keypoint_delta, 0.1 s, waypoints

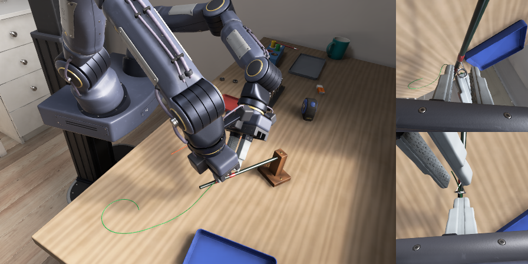R 74 447 400, 27 94 20, 59 0 -81, 0. L 104 441 432, -31 69 -65, 56 -42 -71, 22. Camera 1300, 4 63 78, 100 -6 0

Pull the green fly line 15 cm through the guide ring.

R500500500 L500502499
